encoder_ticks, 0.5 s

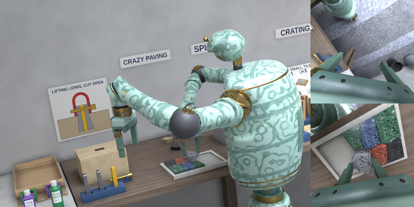R joints 103 36 -117 127 -126 81 -47, 361 -135 861, 1 0 -100, 89 45 1, 54. L joints 131 76 -101 106 154 -136 82, 416 422 1107, 0 0 -100, 0 100 0, 110. Torso joints 297. Base. Camera -194 1691 1608, 35 -90 -25, -94 -32 -14
3220,2453,715,3492,614,2965,1513,54,3536,2913,897,3249,3803,498,2981,110,297,0,0,2048

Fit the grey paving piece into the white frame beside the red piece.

3201,2444,707,3480,596,2956,1523,44,3536,2913,897,3249,3802,498,2981,110,297,0,0,2048
